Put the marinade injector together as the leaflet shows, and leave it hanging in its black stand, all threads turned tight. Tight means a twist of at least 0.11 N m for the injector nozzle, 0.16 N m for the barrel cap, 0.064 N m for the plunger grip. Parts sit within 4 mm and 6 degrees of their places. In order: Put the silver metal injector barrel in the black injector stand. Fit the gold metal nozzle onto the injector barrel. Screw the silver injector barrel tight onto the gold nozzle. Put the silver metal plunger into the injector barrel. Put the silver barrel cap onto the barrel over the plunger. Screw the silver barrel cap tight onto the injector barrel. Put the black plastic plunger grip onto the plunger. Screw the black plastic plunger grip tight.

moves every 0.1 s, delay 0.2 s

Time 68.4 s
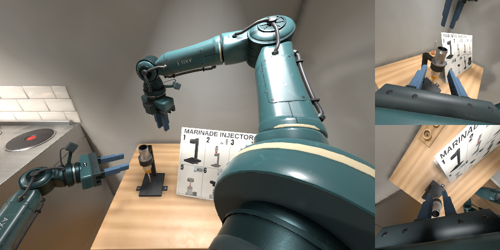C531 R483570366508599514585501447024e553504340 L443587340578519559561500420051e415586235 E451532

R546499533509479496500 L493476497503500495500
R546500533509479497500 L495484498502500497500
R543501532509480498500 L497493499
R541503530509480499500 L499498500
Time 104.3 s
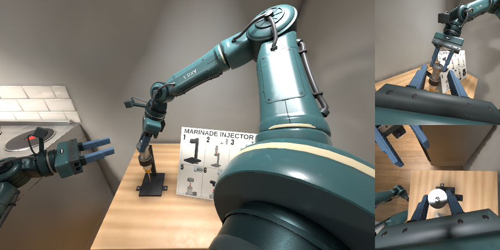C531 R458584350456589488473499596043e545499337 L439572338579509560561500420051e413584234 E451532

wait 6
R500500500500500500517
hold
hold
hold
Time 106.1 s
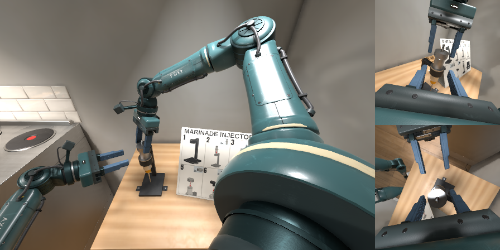C531 R459585350484598484426499568060e534504342 L447594343578519559561500420051e420588237 E451532

R501500501512455496500 L521523514498500503500
R500500500506454499500 L521514514
R501500500502454500500 L518508514
R501500500500454500500 L514505511
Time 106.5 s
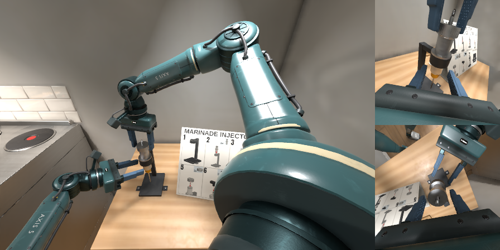C531 R459585350500600499400500507060e530505342 L456608348577526558560500420051e428587243 E451532

R500500499499454500500 L509502507
R499500500499457500500
R499500500500462501500 L501500501
R500501500500468500500e503508504
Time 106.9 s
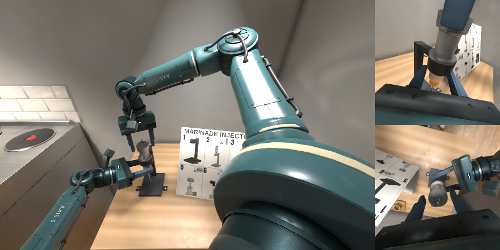C531 R459585350500600500414500449060e531507343 L461610352577526558560500420051e431585247 E451532

R500500500500477500500
R500500501500488500500
hold
hold
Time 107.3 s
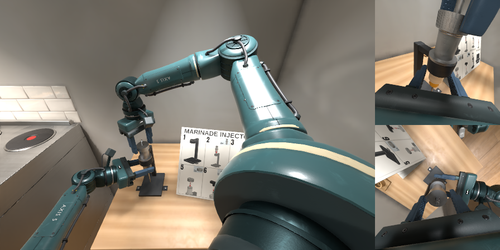C531 R459585350500600500447500415060e532510345 L462609352577526558560500420051e432585247 E451532

L499501500
R500500500500501500460 L498502500500500500460
R499500500500500500460 L499501501500500500460
R499500500500500500460 L500500501500500500460
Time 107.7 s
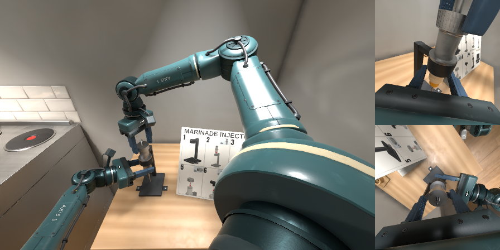C531 R459585350500600500450500414060e532510345 L461610352577526558561500420051e432585247 E451532

R500500500500500500460 L500500500500500500460
R500500500500500500490
R500500500500500500490
R500500500500500500490
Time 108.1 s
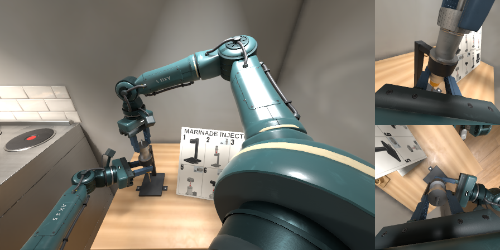C531 R459585350500600500450500414043e531510345 L461610352577526558560500420033e432585247 E451532

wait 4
R500501500500523500500
R500501500500547500500
R500501500500556500500
R500501500500556499500e497492495
R500501499501556499500
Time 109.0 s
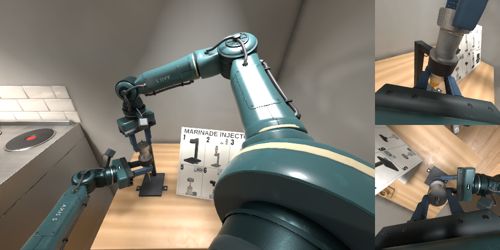C531 R459585350500600500417500444043e530507343 L461610352577526558560500420033e432585247 E451532

R500501499501556499500e498495497
R500501500500556499500e499499500
R501501500500556499500e499498499
R501501500500557499500e499499499
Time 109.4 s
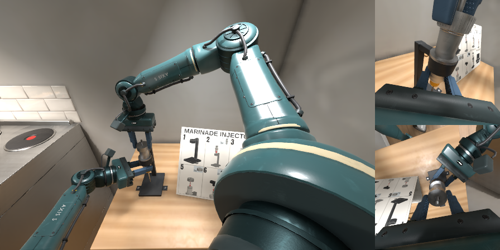C531 R459585350500600500403500523043e530505342 L461610352577526558560500420033e432585247 E451532

R500501500500557499500e499499499
R500501500500556499500e499501501
R500501500500556499500e499500500
R500501500500556499500e500502501
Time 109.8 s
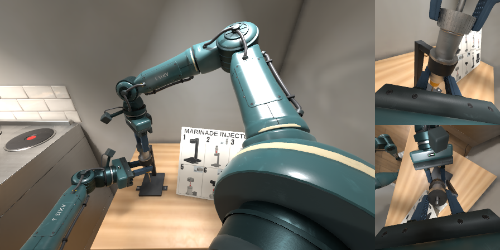C531 R459585350499600500452500588043e529504342 L461610352577526558560500420033e432585247 E451532

R500501500500556499500e499500500
R500501501500556500500e500501501
R500501501501557500500e500500500
R500501501501556499500e500501501
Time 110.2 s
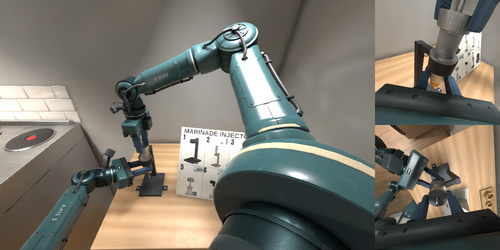C531 R459585350500600500523500597043e529505342 L461610352577526558560500420033e432585247 E451532

R500501501501556499500e499500500
R500501501501556499500e499500500
R500501501501557499500e498499499
R501501501501557499500e499500500
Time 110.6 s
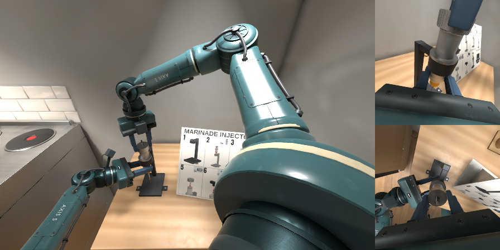C531 R459585350499600499592501539043e530505342 L461610352577526558560500420033e432585247 E451532

R501501501500556499500e498499499
R501501501500556498500e498501500
R501501501500556498500
R501501501500556499500e494492495
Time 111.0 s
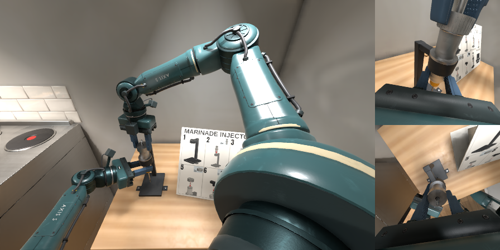C531 R459585350499600500594501467043e530505342 L461610352577526558560500420033e432585247 E451532

R501501500500553499510
R501501500500534499500
hold
hold
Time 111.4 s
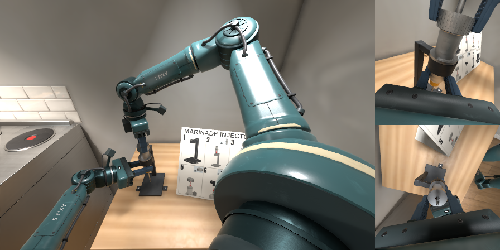C531 R459585350499600500540501408044e529502340 L461610352577526558560500420033e432585247 E451532

R499500500499496499500
R499500500499478500500e502507505
R500499500500459500500
R500499500500449500500
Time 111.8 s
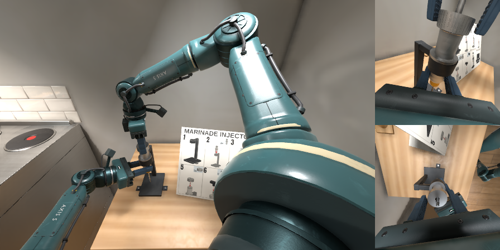C531 R459585350500600500532500405053e528501340 L461610352577526558560500420033e432585247 E451532

R500500500500447500500e505513507
R500501501499448501500
R500501500499448501500
R499500500500447500500
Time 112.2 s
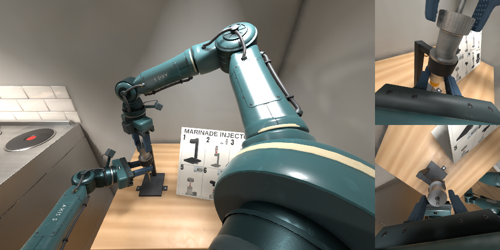C531 R459585350500600500585500447053e530506342 L461610352577526558560500420033e432585247 E451532

R500500500500447500500e503509505
R500500500499448500500
R500500500499448501500
R499500500500447501500e503509504
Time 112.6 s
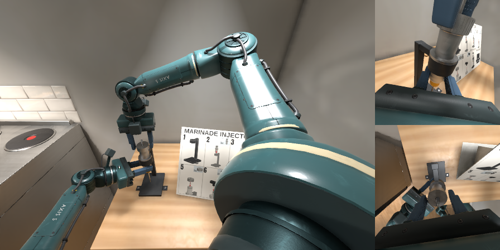C531 R459585350500600500595500532053e531511345 L461610352577526558560500420033e432585247 E451532

R500500500500447500500
R500501500500447500500
R500500500499448500500
R500500500499448500500
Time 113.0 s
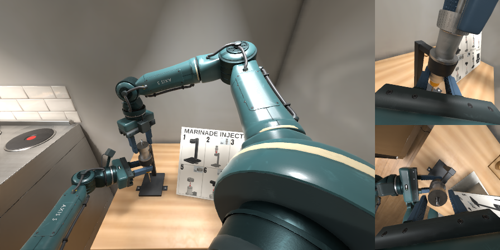C531 R459585350500600500553500585053e532513346 L461610352577526558560500420033e432585247 E451532

R500500501499448501500
R500500500500447501500
R500500500500447500500e499495498
R500500500499447500500
